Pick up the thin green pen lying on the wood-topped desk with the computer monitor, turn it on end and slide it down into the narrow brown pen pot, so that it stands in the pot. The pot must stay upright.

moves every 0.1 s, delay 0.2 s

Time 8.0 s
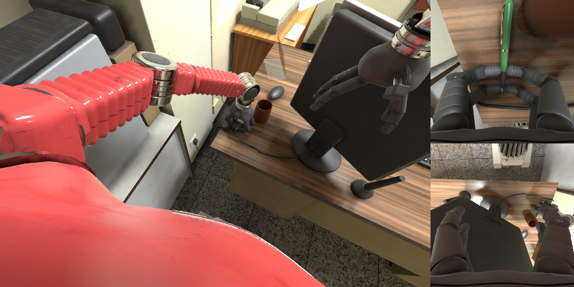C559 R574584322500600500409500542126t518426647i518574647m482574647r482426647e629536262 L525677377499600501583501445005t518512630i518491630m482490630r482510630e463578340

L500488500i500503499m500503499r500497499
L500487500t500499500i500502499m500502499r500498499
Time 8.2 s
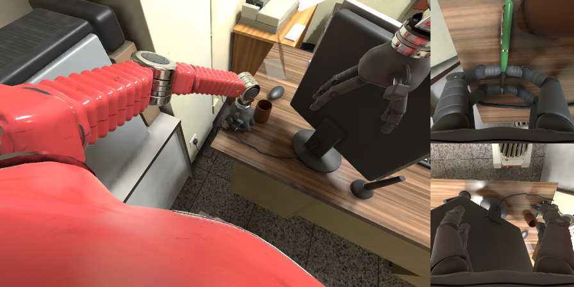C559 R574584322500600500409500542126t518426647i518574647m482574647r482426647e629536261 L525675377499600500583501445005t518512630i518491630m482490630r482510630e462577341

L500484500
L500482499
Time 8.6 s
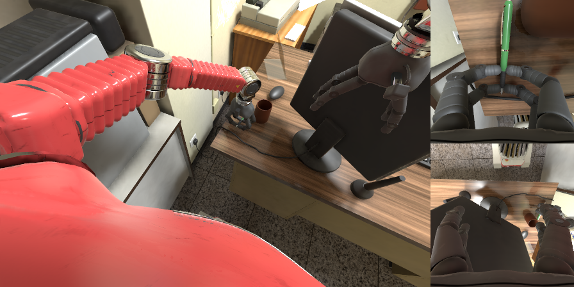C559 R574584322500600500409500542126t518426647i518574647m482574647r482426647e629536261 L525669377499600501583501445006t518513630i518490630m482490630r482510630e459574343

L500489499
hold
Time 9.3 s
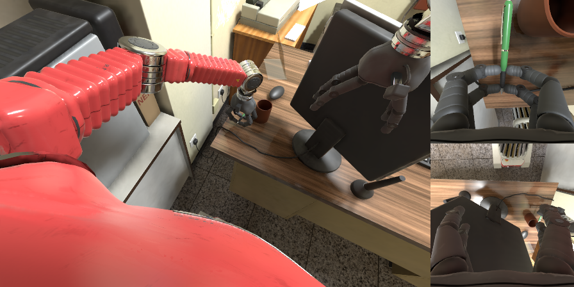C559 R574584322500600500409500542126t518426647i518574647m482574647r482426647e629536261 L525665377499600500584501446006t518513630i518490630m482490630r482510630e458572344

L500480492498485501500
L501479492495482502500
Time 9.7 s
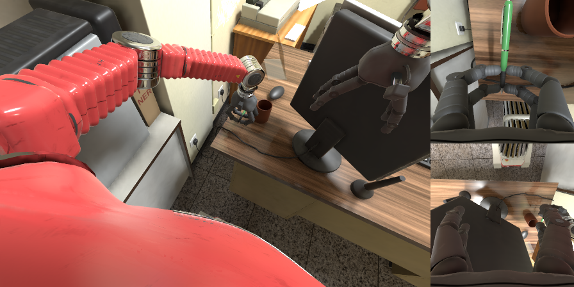C559 R574584322500600500409500542126t518426647i518574647m482574647r482426647e629536262 L525657374498600495594500467006t518513630i518490630m482490630r482510630e456569346

L507479498487477503500
L508480499487478502500
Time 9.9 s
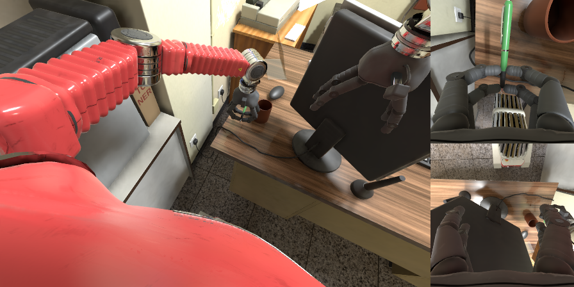C559 R574584322500600500409500542126t518426647i518574647m482574647r482426647e629536261 L526653373498599489598500479006t518513630i518490630m482490630r482510630e458568346

L509481500487478500500
L509482501487478499500
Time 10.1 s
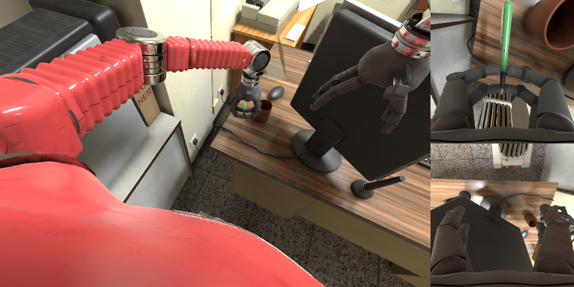C559 R574584322500600500409500542126t518426647i518574647m482574647r482426647e629536261 L529648373500597476600500500006t518513630i518490630m482490630r482510630e461567345

L509483502486478498500
L510484503486479497500
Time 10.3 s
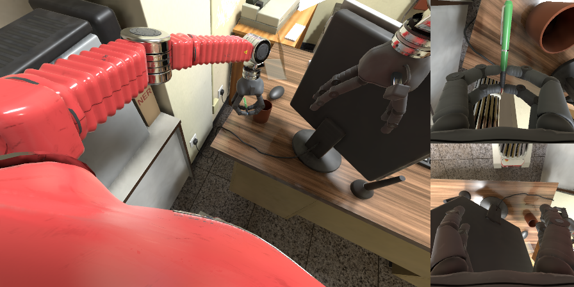C559 R574584322500600500409500542126t518426647i518574647m482574647r482426647e629536262 L530645373504595469599500512006t518513630i518490630m482490630r482510630e464567345

L509486503488479496500
L510486503488479495500
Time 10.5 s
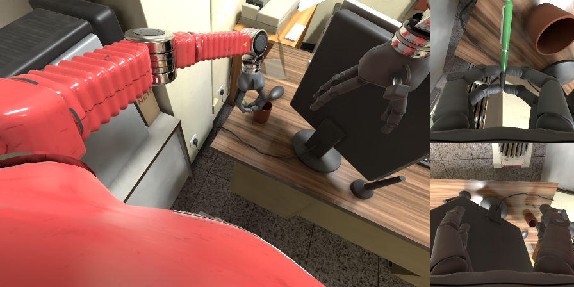C559 R574584322500600500409500542126t518426647i518574647m482574647r482426647e629536261 L534641373514590459595500532006t518513630i518490630m482490630r482510630e466567344

L510486504488479494500
L510486505488479493500
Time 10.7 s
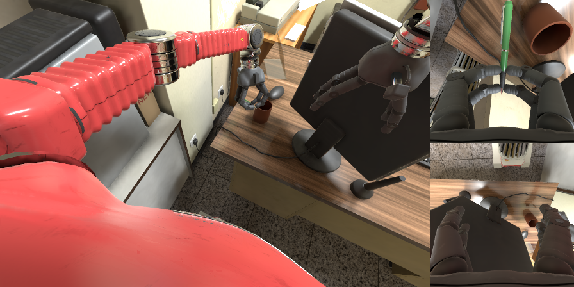C559 R574584322500600500409500542126t518426647i518574647m482574647r482426647e629536261 L535639374522586455590500544006t518513630i518490630m482490630r482510630e466567344

L510487506489478491500
L511488505490478490500
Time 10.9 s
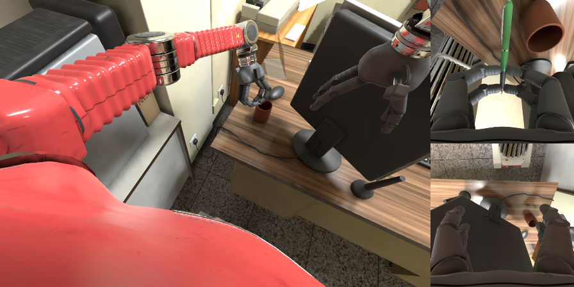C559 R574584322500600500409500542126t518426647i518574647m482574647r482426647e629536261 L538636375534581451582500557006t518513630i518490630m482490630r482510630e465568344

L511488505490479490500
L511488505491479489500t500498499
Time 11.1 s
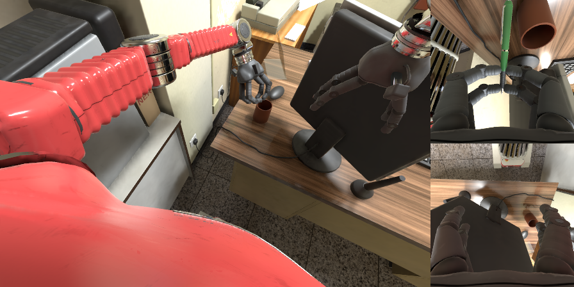C559 R574584322500600500409500542126t518426647i518574647m482574647r482426647e629536261 L541634376547574452571500570006t518513630i518490630m482490630r482510630e461570344

L512489505492479488500r500497499
L512490506493479487500
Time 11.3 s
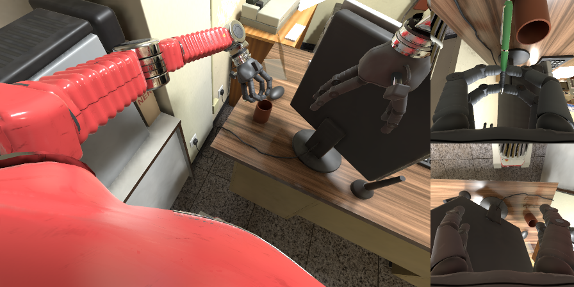C559 R574584322500600500409500542126t518426647i518574647m482574647r482426647e628536262 L545631378563565457556500583006t518512630i518490630m482490630r482510630e456573344

L512491506494479487500t500498498m500503498r500497498
L513491506494478486500i500503498r500496498
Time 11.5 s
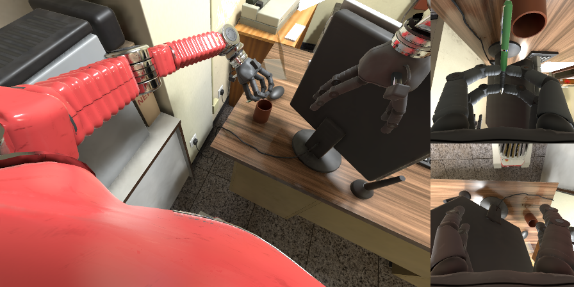C559 R574584322500600500409500542126t518426647i518574647m482574647r482426647e629536261 L547629380572558463546500589006t518512630i518490630m482490630r482510630e450577343

L514492507496478485500m500504498
L513493508497479486500t500498499i500504498
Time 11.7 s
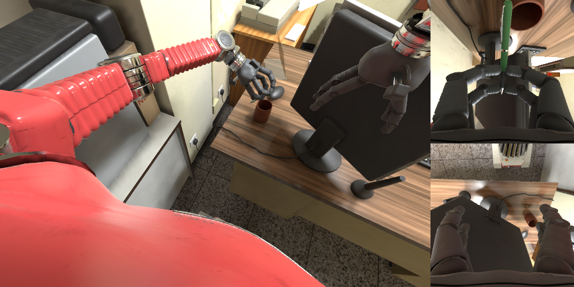C559 R574584322500600500409500542126t518426647i518574647m482574647r482426647e629536261 L551627381583549473531500595006t518512630i518490630m482490630r482510630e444581341

L513495507498481487500
L511496507500485489500
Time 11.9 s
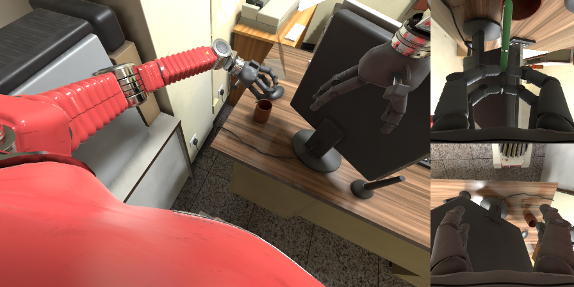C559 R574584322500600500409500542126t518426647i518574647m482574647r482426647e629536261 L554626384591540486515500599005t518512630i518490630m482490630r482510630e441586338

L510497507500490491500
L509499507500495494500t500499499i500501499m500502499r500498499
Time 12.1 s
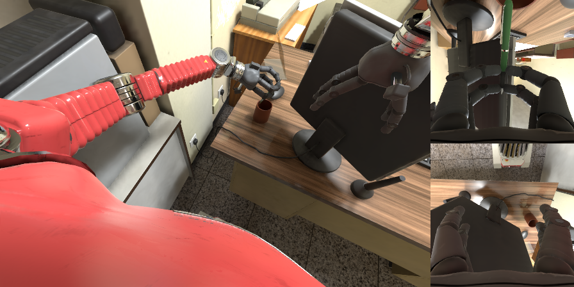C559 R574584322500600500409500542126t518426647i518574647m482574647r482426647e629536262 L557625386595532497504500600005t518512630i518491630m482490630r482510630e440590335

L506500504500498497500
hold
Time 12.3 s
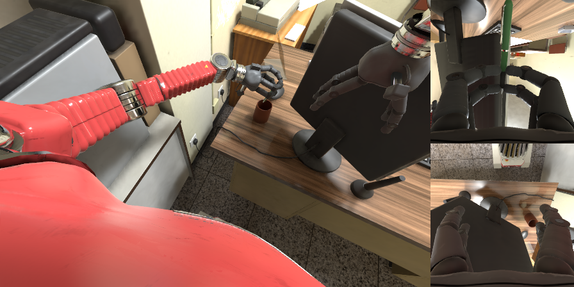C559 R574584322500600500409500542126t518426647i518574647m482574647r482426647e629536262 L559625388596527500500500600005t518512630i518491630m482490630r482510630e442592334

Li500502499
Lt500499500
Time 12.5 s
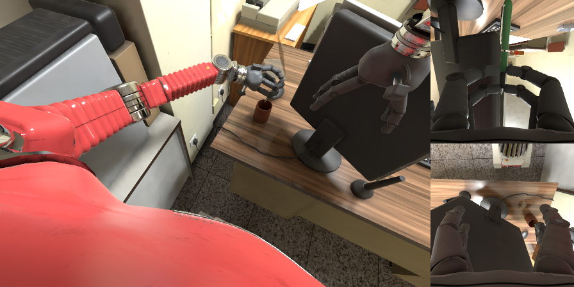C559 R574584322500600500409500542126t518426647i518574647m482574647r482426647e629536261 L559625388596526501499500600006t518512629i518490630m482490630r482510630e443592333

hold
hold
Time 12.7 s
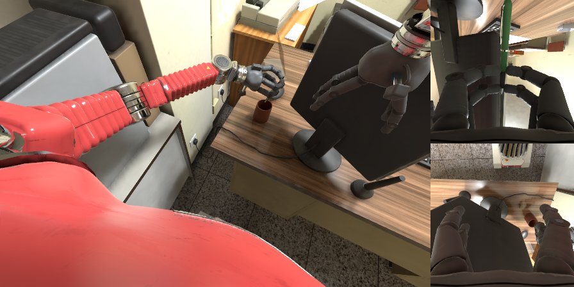C559 R574584322500600500409500542126t518426647i518574647m482574647r482426647e629536262 L559625388596526501499500600006t518512629i518490630m482490630r482510630e443592333

L500506499
L500514498
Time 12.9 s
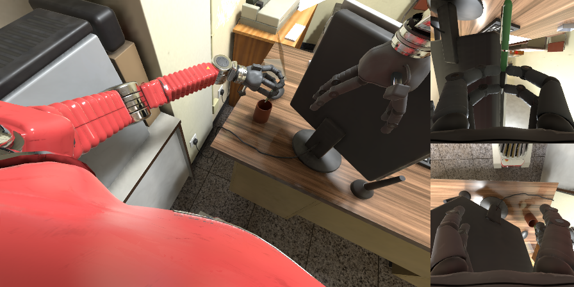C559 R574584322500600500409500542126t518426647i518574647m482574647r482426647e629536261 L559625388596526501499500600006t518512630i518490630m482490630r482510630e443592333

L500521498
L500526499
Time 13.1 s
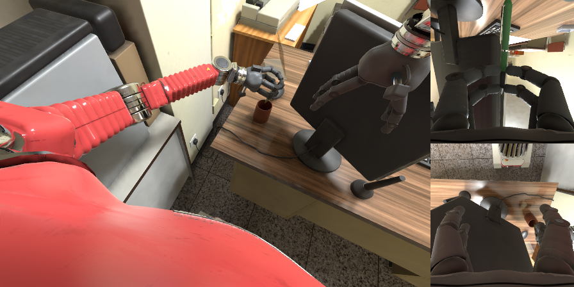C559 R574584322500600500409500542126t518426647i518574647m482574647r482426647e629536262 L559628388596526501499500600006t518512630i518490630m482490630r482510630e444594332

L500530500
L500530499
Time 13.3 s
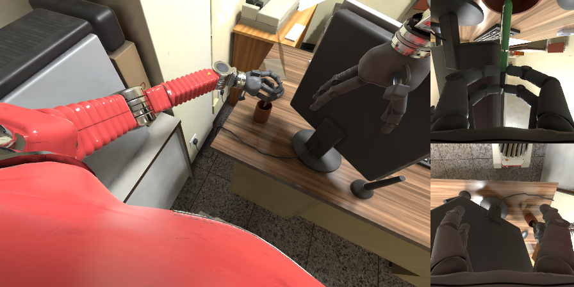C559 R574584322500600500409500542126t518426647i518574647m482574647r482426647e629536262 L559634388596526501499500600006t518512630i518490630m482490630r482510630e447596331

L500526499
L500522499
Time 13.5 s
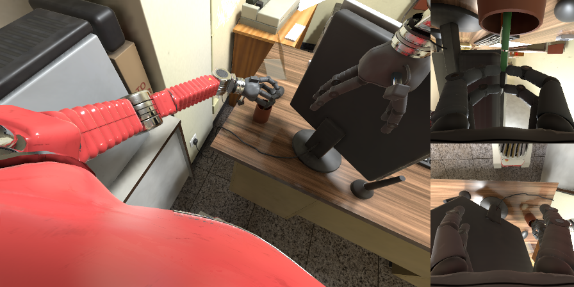C559 R574584322500600500409500542126t518426647i518574647m482574647r482426647e629536261 L559641388597526501499500600006t518512630i518490630m482490630r482510630e452597329

L499515499
L499508499
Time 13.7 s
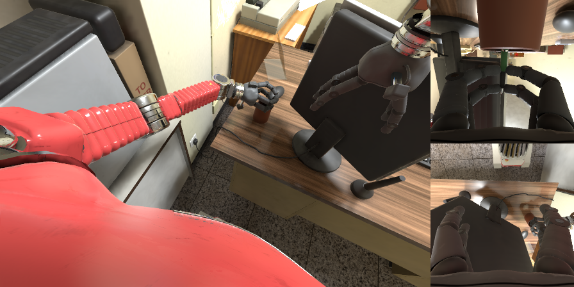C559 R574584322500600500409500542126t518426647i518574647m482574647r482426647e629536262 L560646388597526501499500600006t518512630i518490630m482490630r482510630e456598328

L500503499
L500500500
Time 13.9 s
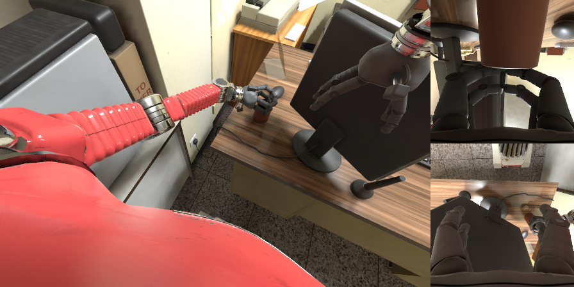C559 R574584322500600500409500542126t518426647i518574647m482574647r482426647e629536261 L559648388597526501499500600006t518512630i518490630m482490630r482510630e458598327

hold
hold
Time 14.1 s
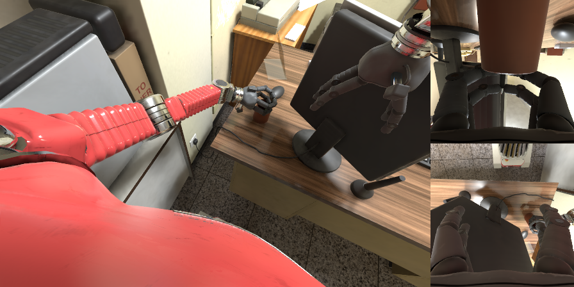C559 R574584322500600500409500542126t518426647i518574647m482574647r482426647e629536262 L559649388596526501499500600006t518512630i518490630m482490630r482510630e459598327

Li500501500
L500497499m500501500r500499500
Lt500501500i500499500m500499500r500501500
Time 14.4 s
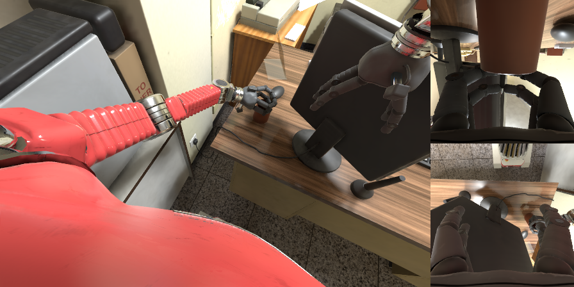C559 R574584322500600500409500542126t518426647i518574647m482574647r482426647e629536261 L560649388596526501499500600006t518512630i518490630m482490630r482510630e459598327

L499497499
L499497499t500502500i500499500m500499500r500501500
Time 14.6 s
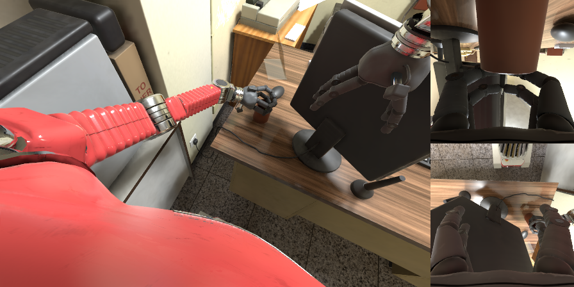C559 R574584322500600500409500542126t518426647i518574647m482574647r482426647e629536262 L560648388596526501499500600006t518512630i518490630m482490630r482510630e459598327

L499496499i500499500m500499500r500501500
L495493499t500503500i500497500m500497500r500503500
